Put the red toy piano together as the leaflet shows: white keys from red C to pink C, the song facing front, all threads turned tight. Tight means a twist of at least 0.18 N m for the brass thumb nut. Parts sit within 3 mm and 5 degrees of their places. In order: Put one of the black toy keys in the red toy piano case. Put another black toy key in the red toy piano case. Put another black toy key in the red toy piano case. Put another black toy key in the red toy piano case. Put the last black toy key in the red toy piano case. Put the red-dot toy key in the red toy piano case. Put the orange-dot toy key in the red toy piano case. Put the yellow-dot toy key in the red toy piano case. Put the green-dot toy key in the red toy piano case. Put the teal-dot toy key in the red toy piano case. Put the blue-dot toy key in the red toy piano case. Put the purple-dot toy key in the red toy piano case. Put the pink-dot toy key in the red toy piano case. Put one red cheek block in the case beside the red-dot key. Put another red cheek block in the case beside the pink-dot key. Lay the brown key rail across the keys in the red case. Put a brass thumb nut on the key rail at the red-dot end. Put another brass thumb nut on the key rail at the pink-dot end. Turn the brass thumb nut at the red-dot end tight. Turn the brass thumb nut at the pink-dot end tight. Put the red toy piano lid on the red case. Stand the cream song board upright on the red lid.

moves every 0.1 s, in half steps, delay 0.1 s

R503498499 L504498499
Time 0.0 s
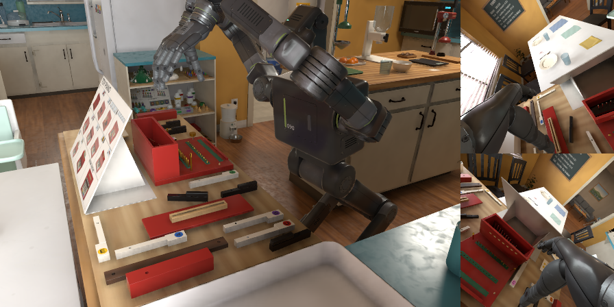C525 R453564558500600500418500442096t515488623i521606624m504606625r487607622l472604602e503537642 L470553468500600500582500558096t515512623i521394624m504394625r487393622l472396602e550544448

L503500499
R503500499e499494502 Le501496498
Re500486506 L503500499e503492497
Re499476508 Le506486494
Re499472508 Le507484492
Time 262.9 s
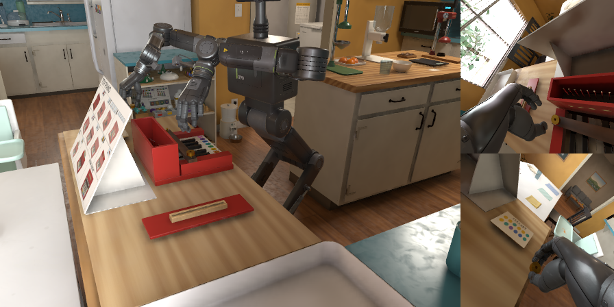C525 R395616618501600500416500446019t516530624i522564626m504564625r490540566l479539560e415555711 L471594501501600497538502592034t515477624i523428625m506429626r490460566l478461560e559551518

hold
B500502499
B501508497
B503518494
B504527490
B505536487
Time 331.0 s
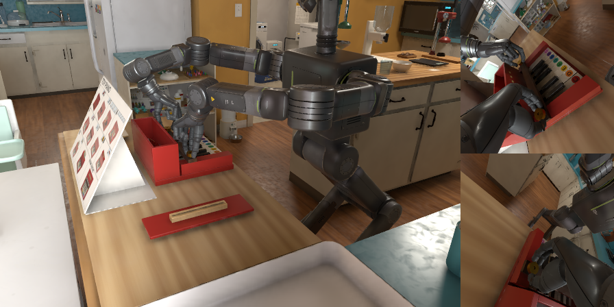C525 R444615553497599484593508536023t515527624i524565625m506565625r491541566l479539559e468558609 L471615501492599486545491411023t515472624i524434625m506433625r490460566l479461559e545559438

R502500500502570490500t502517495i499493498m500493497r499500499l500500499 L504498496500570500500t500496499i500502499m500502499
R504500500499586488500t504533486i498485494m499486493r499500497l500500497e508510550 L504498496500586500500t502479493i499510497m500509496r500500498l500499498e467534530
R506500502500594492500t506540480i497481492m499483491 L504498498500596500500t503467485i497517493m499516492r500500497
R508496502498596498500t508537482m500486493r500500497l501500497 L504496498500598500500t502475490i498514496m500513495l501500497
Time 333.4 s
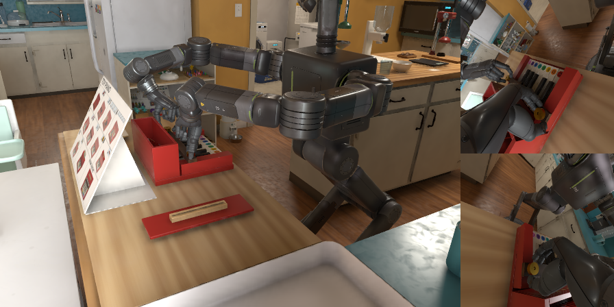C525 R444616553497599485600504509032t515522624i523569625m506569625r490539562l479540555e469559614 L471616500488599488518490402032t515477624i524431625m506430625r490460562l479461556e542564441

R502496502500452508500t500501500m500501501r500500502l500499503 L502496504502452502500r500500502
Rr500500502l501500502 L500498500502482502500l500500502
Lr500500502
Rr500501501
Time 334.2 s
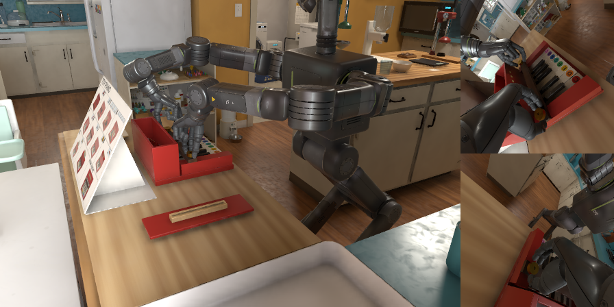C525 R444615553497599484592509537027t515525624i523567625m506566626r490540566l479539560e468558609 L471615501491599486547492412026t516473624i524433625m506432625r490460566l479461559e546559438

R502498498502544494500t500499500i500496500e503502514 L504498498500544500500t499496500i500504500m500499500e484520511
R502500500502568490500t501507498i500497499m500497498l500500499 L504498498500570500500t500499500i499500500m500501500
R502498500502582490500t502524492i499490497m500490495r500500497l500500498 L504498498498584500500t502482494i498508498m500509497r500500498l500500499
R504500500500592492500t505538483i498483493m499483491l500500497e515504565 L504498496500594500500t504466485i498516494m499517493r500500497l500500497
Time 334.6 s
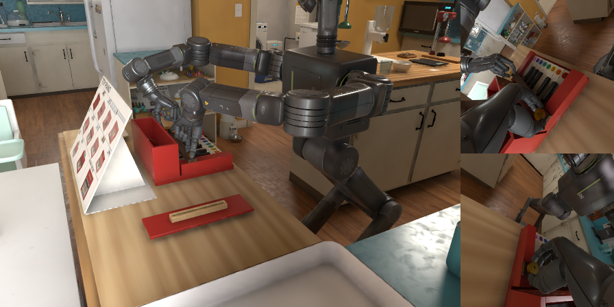C525 R444616553497599486600504504020t514528624i523563625m506561624r490540566l479539559e468558612 L471615500487599489514491401021t515470624i523435625m506433625r490460566l479461559e544563439

R506498500498596496500t507541480i497481492m499483491r500500497 L504498498500596500500t504465483i498518493m499518492l501500497
R508496502498598500500t508540480i496479491m499483491r500500497l501501497 L506496498500598500500t502470486i498516494m500515493r500500497e449508562
R510496502498598500500t508538481i496480492m499484492 L506496498498598500500t502468485i497516494m500516493r500500497l501499498
R510496500500588500500t509535484i498482493m500485493r500500497l501501498e533492571 L506496498498590500500t502466483i497517494m500516492l500500498
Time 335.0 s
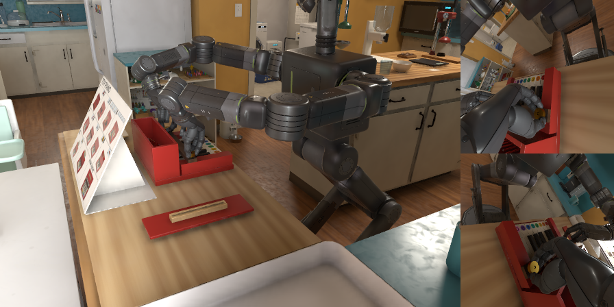C525 R443616553491599490581502441015t512531623i523563624m505559623r491540561l479540556e472559627 L471616500483599500450491414017t517468624i524437624m505436625r490460563l479461556e535568449

R510496498500576500500t508531487i499485495m501488495r500500497l500500498e529490555 L506496498498576500500t502467484i498516494m500515493r500500497l500500498
R510496498500552500500t508526490i499487496m501490496l500500498e520492535 L506496498500552500500t501470486i498514495m501513494l500500498
R512498499t508522493i498490497m499492496r499501497l500500498 L506496500498526500500t500473488i498512496m501511495r500500497l500499498
Rt507517496i498492498m500494498l500501498 Lt500475490i498510497m501510496l500499498
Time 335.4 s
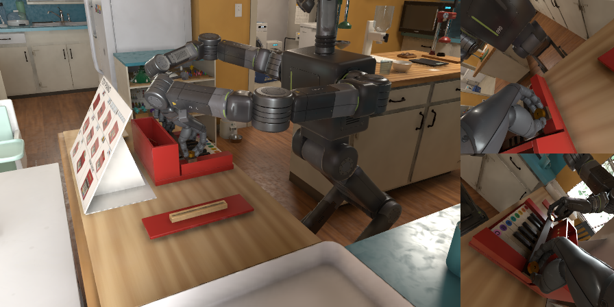C525 R443616553487599495546501411016t512530623i524563625m505559624r491540558l479540553e478557638 L471616500485599508417492445017t517468624i523437624m505436624r491460559l479460554e528567460

Rt507513497i498494498m501496498 Lt499476491m500509496r499499498l500499498
Rt507511497i499496499m501498499r500501499l500501499 Li499509497
R510498500t505508498i500497499m500499499 Lt500484495i499506498m500506498r500499499
Rt501502500i500499500m500499500 Lt501496499i500501500m500502500r501501501l500500501
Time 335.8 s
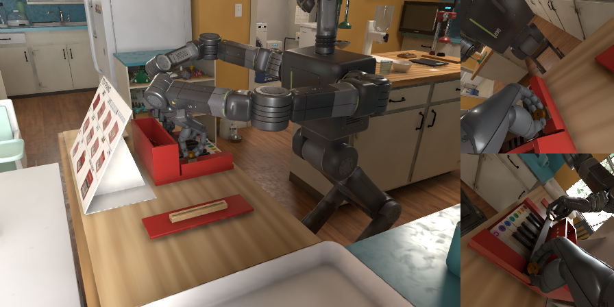C525 R443616553487599495546501411018t513528624i523562625m506560624r490541556l478541551e478557639 L471616500485599507416491446018t515469624i523437624m505436625r490459557l478459551e527567461

R510498502500488500500t499500500i500501500m499500500r500499501l500499501 L506496502500488502500t501500500i500499500m500499500
R510498502500458500500t500499500m500501500 L506496502500458502500t501501500i500498500m500498500
R506500502502424502500i500502500m500502500 L504498500498424500500i500497500m500497500e533500444
R502500502502396502500t501499499i500503500m500501499e460508418 L504498500498396500500t500500499i500497500m500497500
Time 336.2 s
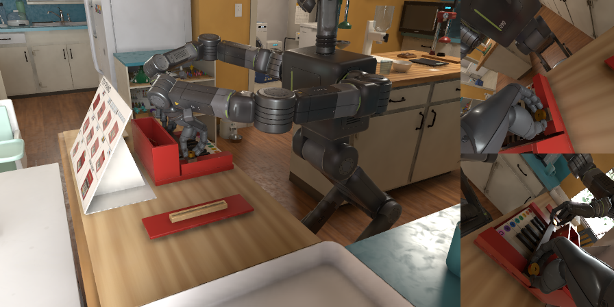C525 R444616553488599492560501420022t511526624i523563625m505562625r490540557l478541552e477558637 L471615500484599504427491432023t516473625i523436625m505435625r491460558l478459552e529568458

R500498500500382502500t502496500i500506500m500507500r500500502l501500501 L502498502500380502500t500502499i500497500m500497500
R500496498502378502500t502497500m500508500r500500504l501499504e465500393 L502498502500376502500i500499500
R500496498502382506500t502499500r500499504l500499503 L500498502502380502500t500503500i500499500r500500501l500501501
R500496500500394510500m501502500r500500505e484488423 L500496504502392502500i500499500m501499500r499500502e540456462
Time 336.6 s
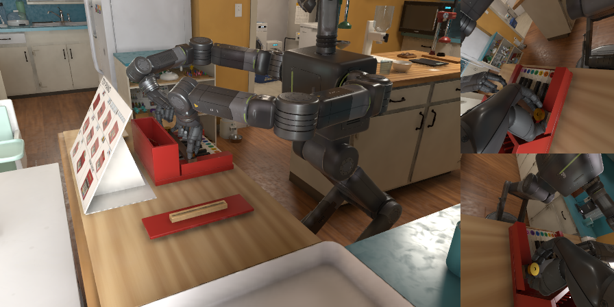C525 R444616553496599486599503487031t514522624i524569625m505569625r490540560l479540555e470559620 L471616500487599490497490401028t516475624i523433625m505431625r491460558l478459552e539566444

R502496502501414512500t501501500r500500504l500500502 L502496504502410504500t499501500i500498500r499499505l501502503
R502494502500448508500r500501503 L502494504502448504500l501502503
Rr500500502 L502496502502480502500
Rl500500502 Lt500500501i501499501r500500502l500500502
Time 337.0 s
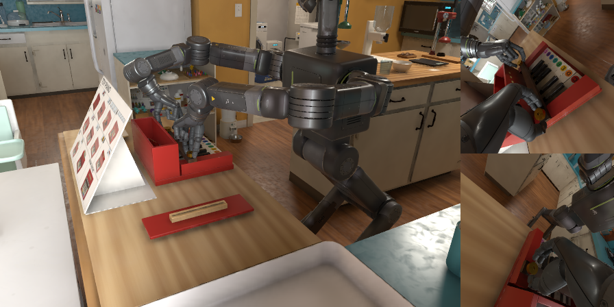C525 R444615553497599484593508537031t515523624i524569625m506570625r490540565l478540557e468557609 L471615501491599486546491412030t515476624i523431625m506431625r490459563l479461556e545558438

Lr500500502l500500502
Ri500501500l501500502 Li500499500r500500503l500499503
Rt500504500i500496500m500496500 L504498500t500495500i500505500m500504500r500500502
R502498502i500496500 L504498500500502500500t500494500
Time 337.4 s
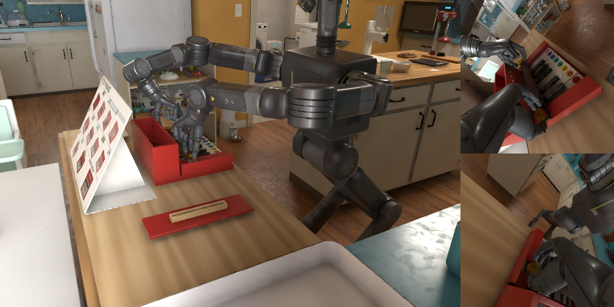C525 R444615553498599484593508537031t515524624i524570625m506570625r490540566l479539559e468557608 L471615501492599486547491412031t515476625i524430625m506431625r490460566l479461559e546558438

R502498500500516500500t500504500m500496500 L502498498500518500500t500494500m500504500
R502500500502542496500t500499500i500496500m500496500 L502498498500542500500t500499500i500501500m500501500
R504500500502566492500m500496500e503508530 L504500498500566500500t501488496i499506498m500506498r500500498l500500499
R502500500499582488500t501501500i500501500m500501500 L504500498500584500500t502477491i498512496m499511495r500500497l500500497
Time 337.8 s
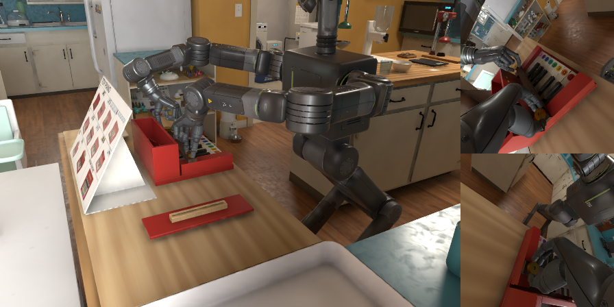C525 R444616553496599485598506519023t514526624i524564625m506564625r490540566l479540559e468558610 L471615501489599487530491405022t516471625i524434626m506434625r490460566l479461559e545561439

R504498500498592490500t502516497i499495499m500495498r500500499l500500499e515502563 L504498496500594500500t501476491m499511495l501500497e460526540
R504498500498596496500t504532488i498487495m499487494r500500497l500500497 L504498498500596500500t501474489i498513495m500513494r500500497
R506496500500596500500t506544478i497480492m499481490 L504496498500596500500t501469486i498515494m500515493r500500497l501499498
R508496498500596500500t507541479m499483491r500500497l500500497e534496581 L504496498500596500500t502466483i498517493m500517492l500500498e449504570
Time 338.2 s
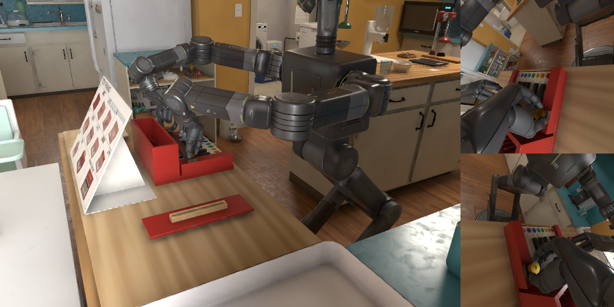C525 R443616553493599488590502457017t514530624i523563625m506561624r490540564l479540557e471559622 L471616500484599497467491406017t517468624i523437624m506435624r490460562l479461556e538567445

R510494498498588500500t507540480i497480492m499482492r500500497e533492571 L504496498498590500500t503463480i497518493m499519491r500500497l500500498
R510494498498578500500t507538482i498481493m499484493r500500497l501501498e531492557 L504496500498580500500t502464481i497516494l500500498
R510496496498554500500t506534485i498483494m499485493r500500497l501501498 L504496500498556500500t501466483i497515495m500517492r500499497l500499498
Rt506528489i498488496m499488495r500500497l500501498 L504496502500528500500t500469485i498513495m501515493l500499498
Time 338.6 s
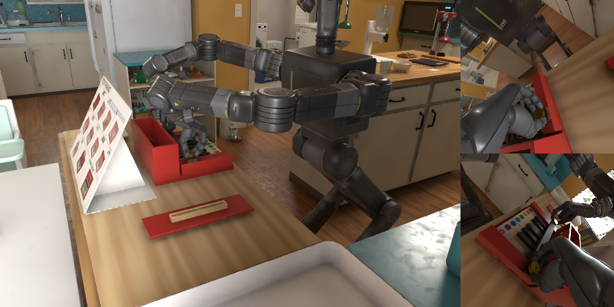C525 R443616553488599494551501414016t512530624i524562625m507561624r491540560l479540555e477558637 L471616500485599506420492440015t518467623i523438624m505436624r490460559l479460553e529567458

R508496498500506502500t507522492i498492497m499492496l500500498 L506496502t499471487i498512496m501514494r500499498l500499498
Rt507516495i499494498m499494498r499501498l500500498 Lt498474489i498510497m500512495r500499498
Rt506513497i499496499m499496499l500501498 Lt497476490i498508497m500511495l500499499
Rt504509498i499497499m500497499r500501499 L506496502498500502500t498483494i499506498m500507497
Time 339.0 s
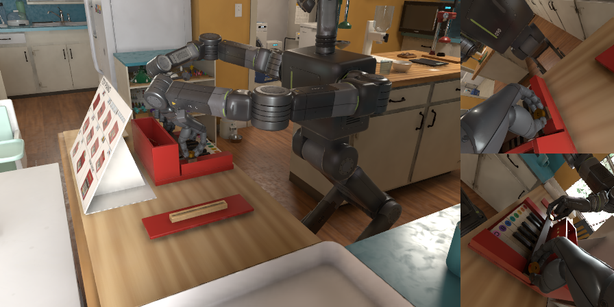C525 R443616553487599495545501411018t514529624i523562625m506561624r490540557l479541552e479558639 L471616500486599508416492446016t517468624i524438624m506436624r490458557l478459551e527567461

Rt500503500i500499500m501499500r501500501l500500501 Lt500495498i500502499m500502499r500500501
R508496500500488500500t499500500i500501500m501501500r501499501 L504496502498490502500t501500500i500499500m500499500l500501501
R506496500500460500500m500502500r500499501 L504496502498462502500t501500500i500498500
R504498500502428502500t500500499i500502500m500502499 L504496502498428502500t501500500i500498500m500498500e530502447
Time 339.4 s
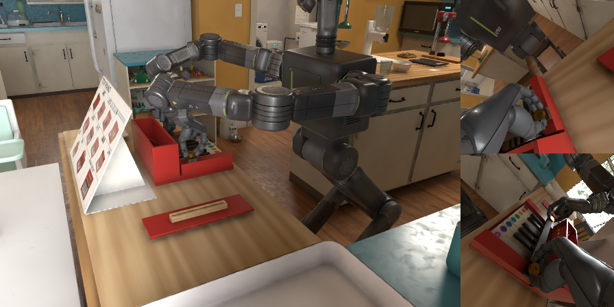C525 R444616553488599494550501413021t512526625i523563625m507563625r491540558l478541553e478558639 L471615500485599506419491442020t517471624i524437624m506435624r490458557l478459551e527567461

R502498500502400502500t500499499i500503500m500502499e460502418 L504498502500400500500t501500499i500498500m500497500
R500498498502382502500t500496499i500506500m500505500r500500502l500499501 L504498502502382500500t500504499i500495500m500495500r500501502l501500501
R500496498502376504500t502497500i500504500m500505501e463500392 L502498502502378502500t499505500i500495501m500497501r500502503l501501504e561484425
R500496500502382506500t502499501i500503501m500504501r499501505l500500502 L502498502502382502500t498504501r500501506l500501503
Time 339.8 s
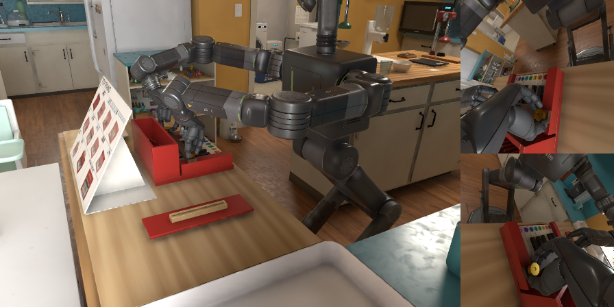C525 R444616553493599487594502465029t513523624i523567625m507567624r491540559l478540553e472559625 L471615500485599494475490404027t517474623i524433624m506431624r491459559l478459553e536567448

R500494502500392510500r499500504l501498503e482490421 L500496504502392502500t498501501l501502503
R502496502500408510500l501498503 L500496504502408502500l501502503
R502496502500444508500r500500502l501499503 L502496504500444502500r500500502
R502498502500478504500r500500502 L502498500500476502500r500500502l500500502
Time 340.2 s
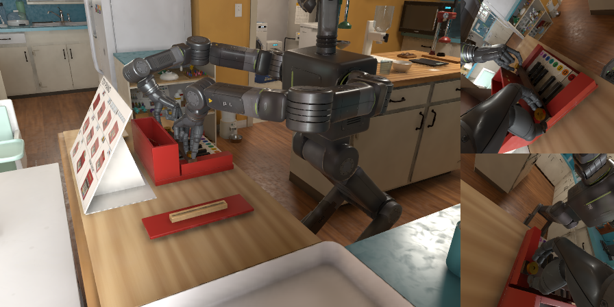C525 R444615553497599484594508533031t514523625i523569626m507569625r490540564l479538557e468557610 L471615501491599486543491410031t515477625i524431625m506430625r491460564l479462557e545560439

L502498500i500499500
Rr500500501l500500501
Rl500500501 Ll500499501
Ri500501500l500500501
Rt501504500i500496500m500497500 Lt500497500i500502500m500503500
Rt501506500i500494500m500495500 L502498500500502500500t500494500i500504500m500505500
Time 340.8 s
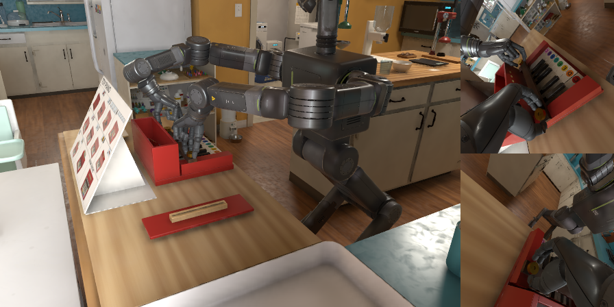C525 R444616553497599484592509537031t514523625i523569626m507569625r490540566l479539559e468557609 L471615501491599485547491412032t515476625i524430625m506430625r491460566l479461559e546558438

R502496498502506500500t500506500i500493500 L502498500500506500500m500505500e498498502
R502498498502526496500t500501499m500495500 L502500498500526500500t500495500i500504500m500505500e490512506
R502498500502550494500t501512497i500494498m500496499 L504498498500552500500t500499500i500504500m500501500
R502500500502574490500t503526491i498488495m499491496r500501498l500501498e506508536 L504500498500574498500i500502500m500501499
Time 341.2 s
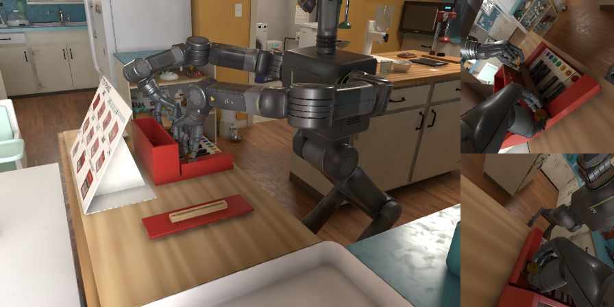C525 R444615553497599485595508531022t515527625i524564626m507564625r490540566l479539559e468558609 L471615501490598486541491409022t515471625i524434625m506435626r491460566l479461559e545559438

R504500500500588490500t505535485i498484493m499488493r500500497l501500497 L506500496500588498500t501484495i499506498m500509496r500500499l500500499
R506498500498594492500t506531487m499490495r500500497l501501497 L506498496500596500500t503470487i498513495m499516493r500500497l500500497
R508496500498596496500t507530488i497483494m500490496r500500497l501501498e524500581 L506498496500598500500t502472489i498512496m499515494l501500497e454516554
R510496500500598500500t509529488r500500497l500500498e532492585 L506496498500598500500t502477491i498510497m500513495r500500497
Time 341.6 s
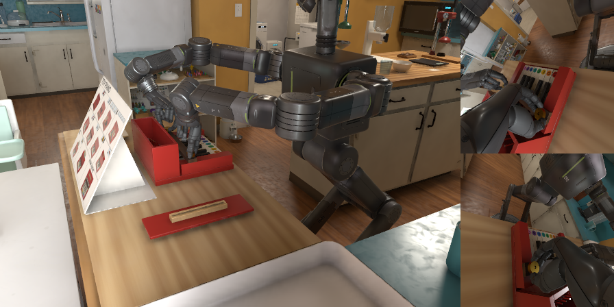C525 R443616553495599487597502475015t511531623i525562625m506561623r490540563l479539556e470559620 L471616500485599493485491402018t516469624i524436625m506436625r491460564l479461558e539567444

R510496498500594500500t509527490i497485495m500491496r500500497l500500498e536492580 L506496498500596500500t502474489i498512496m500514494r499500497l501499498
R510496498498586500500t510524492i498487496m499493497r500500497l500500498e533496569 L506496496500586500500t502472488l500500498
R510496498498572500500t510520494i498489497m500495498r500501497l500501498e528494553 L506496496498572500500t502470488i498512496m500515494r500500497l500500498
R510496498498542500500t509516495i498491497m500497498l500501498 L506496498498542500500t502472488i498511496m500513494l500500498
